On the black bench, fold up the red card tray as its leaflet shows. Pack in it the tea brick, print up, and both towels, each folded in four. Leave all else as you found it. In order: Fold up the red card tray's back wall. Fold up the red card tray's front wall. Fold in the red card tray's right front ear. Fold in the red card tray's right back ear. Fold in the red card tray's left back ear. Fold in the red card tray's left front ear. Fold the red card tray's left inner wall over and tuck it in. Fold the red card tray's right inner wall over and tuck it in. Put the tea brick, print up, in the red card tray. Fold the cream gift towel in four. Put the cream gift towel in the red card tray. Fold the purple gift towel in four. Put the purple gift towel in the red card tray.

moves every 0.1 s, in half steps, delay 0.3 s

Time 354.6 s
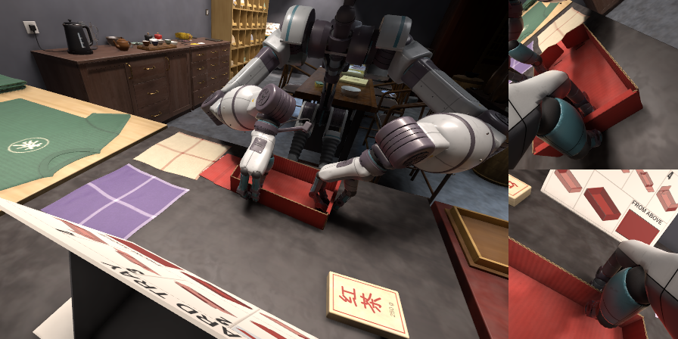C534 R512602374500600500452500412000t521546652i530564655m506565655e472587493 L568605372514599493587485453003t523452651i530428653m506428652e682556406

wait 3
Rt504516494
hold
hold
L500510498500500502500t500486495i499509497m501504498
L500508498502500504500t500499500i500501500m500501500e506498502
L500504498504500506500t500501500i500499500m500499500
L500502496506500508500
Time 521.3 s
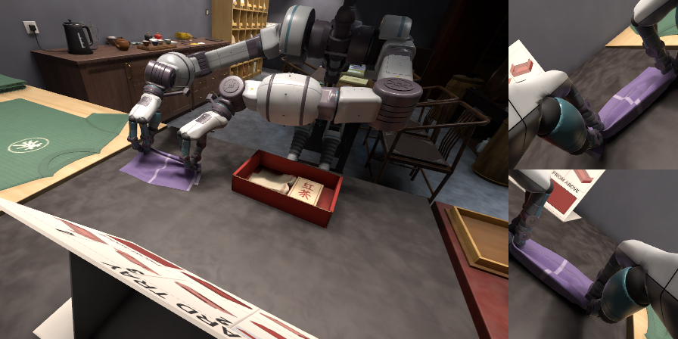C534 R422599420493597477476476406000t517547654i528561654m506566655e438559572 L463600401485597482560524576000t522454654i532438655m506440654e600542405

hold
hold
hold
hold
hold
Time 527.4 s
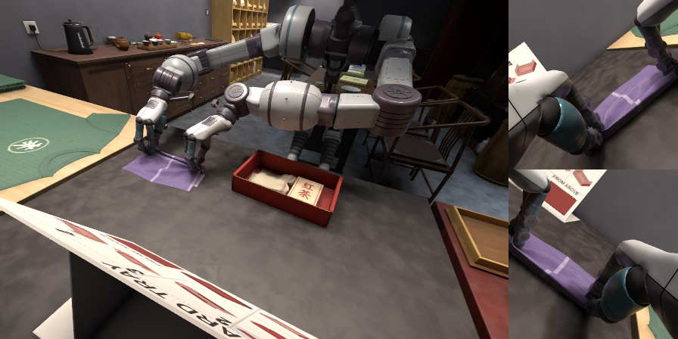C534 R423601424491595469475468409000t517547654i528561654m506566655e439558579 L465602404480595474557532575000t522454654i532438655m506440654e602545405

R509504518474504509500 L509504518477496515500
R509506520474502509500 L509504520477498515500
R507504520476500509500 L509504520479500513500
R507502518478500507500 L509504518481500511500e500512504
R505502512484500505500 L507504512486500509500e498504502
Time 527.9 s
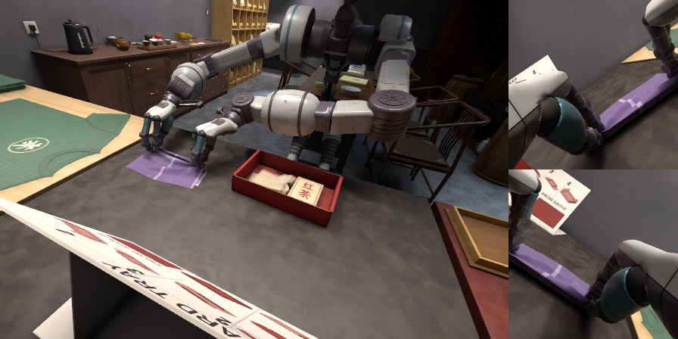C534 R425602428484585450473448419000t517547654i528561654m506566655e447568591 L467602408470585457548553570000t521454654i532438655m506440654e602550407

R504504510488500505500 L506502508490500508500e498506502
R502500504492500504500 L504502504494500504500
hold
L500500500
hold
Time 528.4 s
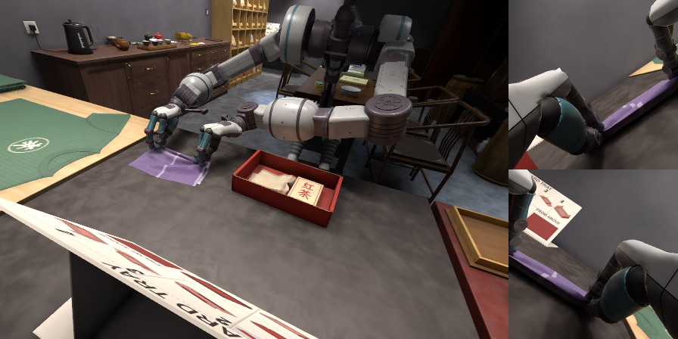C534 R427602431480577440476436427000t517547654i528561654m506566655e456580596 L468603411464577448544564563000t521454654i532438655m506440654e602553407

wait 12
R500498500 L500498500
R500496500t507520493i501490496m500495497 L500496500t502482493i497509496m500501498
R500494500t505502497i502509501m499507498 L500494498t501498497i498491501m500488500
R500494500t505487500i501520501m499518500 L500494498t500512499i499481501m500477502
R500494502t504483500i500522500m500519500 L500494500t501516500i499479500m500480501
R500496502t502483501i500518499 L502496502t500516501i499483499m500486500
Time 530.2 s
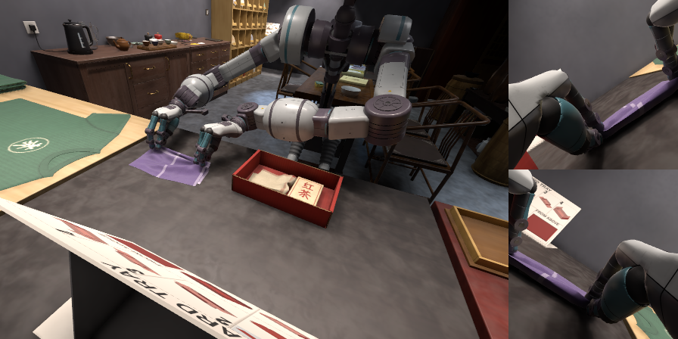C534 R427601430480577439476436427000t517547654i529562655m506566655e456580596 L468602411464577447544564563000t521454654i531437655m506438653e602552407

R500496502t500493500i500508499m500504499 L502496504t500507501i499493499m500495500
R502496502i500502500m500501500 L502496504
R504494504 L502494504
R504496506 L502494506
R504494510 L506494510
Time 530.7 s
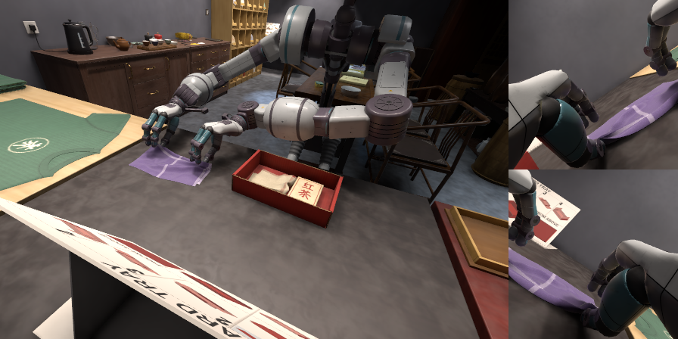C534 R427600431480577439476436427035t521531653i530586654m506585654e456579597 L468601411464577447544564563034t522469653i529414655m506415654e602552407

R505494514e497484514 L507494514
R509488520e499482520 L509490518
R513484525e503484524 L511486523
R513480525e505486524 L513478527
R511476523e501482522 L511474523
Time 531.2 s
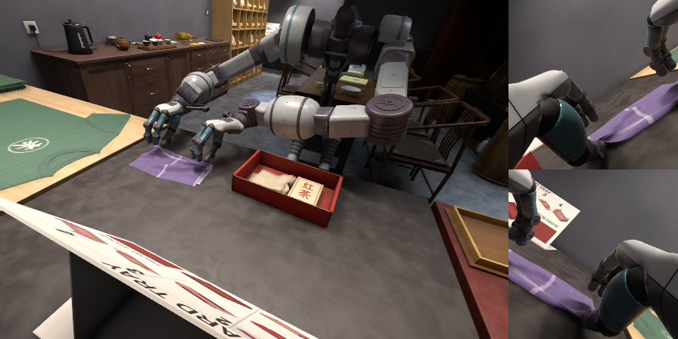C534 R428599433480577439476436427035t521531653i529585655m506586655e456577600 L470599414464577447544564563034t522469654i529415655m506415655e603552407

R507480512e499488514 L507480514
Re498494504
hold
hold
hold
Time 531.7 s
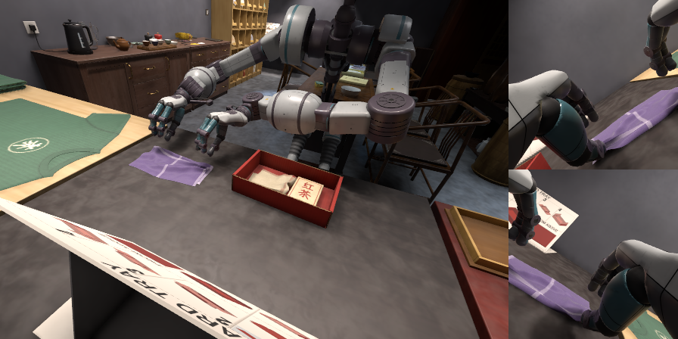C534 R430594438480577439476436427035t521531653i529585655m506586655e456574604 L472594419464577447544564563034t522469654i529415655m506415655e603550407

R498492506502500500500t500497500i500503500m500503500 L496492500502504496500t500502500i500498500m500498500
R495486512504500498500t500493500i500507500m500507500 L494482498506510492500t500506500i500494500m500494500e511472486
R493476518506500498500t500490500i500510500m500509500 L490470496513518489500t500507500i500493500m500493500e519460481
R491472522506500498500t500489500i500511500m500510500 L488468495517524487500e527452477
R491468524508500498500t500489500i500511500m500511500 L486468495519526485500e527450477
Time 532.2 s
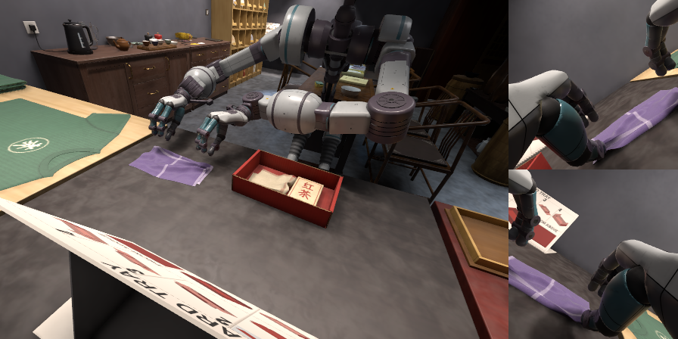C534 R430593439480577440476437426037t521529653i530587655m506587655e455571605 L471594419464578449546563563036t522470654i529413655m506414655e603548406

R491468524508500496500t500489500i500511500m500511500 L486472493519526485500e523450481
R489468521508500496500t500488500i500511500m500511500 L482480495517528485500e521454483
R489470521508500496500t500488500i500511500m500511500 L480486493513528485500e517456487
R489472523510500496500t500488500i500510500m500511500 L482494491511530486500e515458489
R489470523510502496500t500489500i500510500m500511500 L481494489509532486500
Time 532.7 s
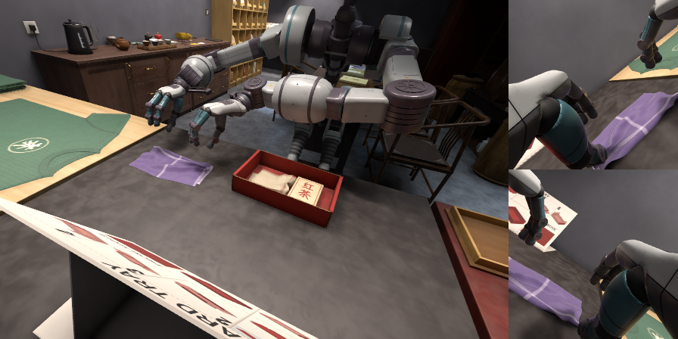C534 R428586444482581444475441423071t521513653i530604655m506604655e450557610 L468587418466588467565547560048t521476654i529407655m506407655e608536401

R489470523510502496500t500489500i500510500m500511500 L481494489507532486500
R489470523510502496500t500490500i500511500m500511500 L479494489507532486500
R489470525512502497500t501490499m500510500 L477494489507532486500
R489472525512502497500i500506499 L475498489507532486500e488442501
R487472525512502497500 L475498489507532488500e476434507
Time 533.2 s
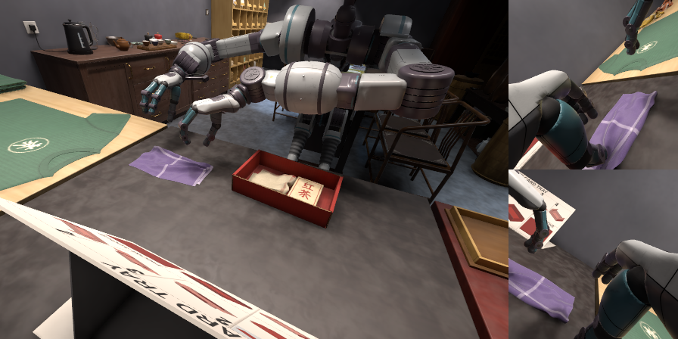C534 R425579450484586451473448419108t521494653i530622655m506622655e448545613 L464586417471594481584534543049t522476654i529407655m506407655e610525399

R485472525510502496500 L475496487509532488500e469434511
R485470525510502496500 L475496487507532486500e465442514
R487472525512502497500 L473498487507532486500e459456518
R487470523512502497500 L473498489505532488500
R485472523510502496500 L470500491503530488500
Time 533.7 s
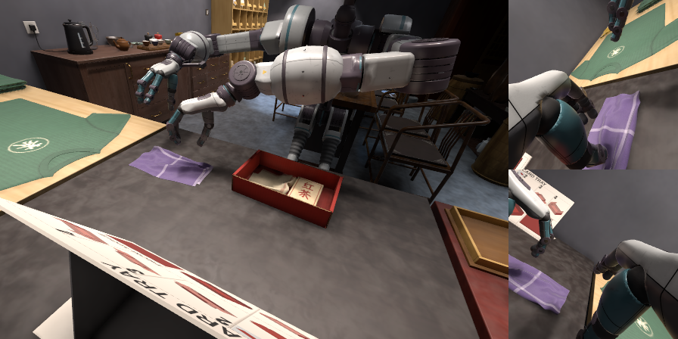C534 R422571458486591460470458415119t522486652i530629654m506630655e448541616 L457586414480598495597520517049t522476654i529407655m506407655e603510401

R485474523510502496500 L472508493499532488500
R485472523510502496500 L472510495498532490500
R485472523510502496500 L472516495498532490500
R485472523508502496500 L472518497498532490500
R485472521508502496500 L472518499496530490500e444560533
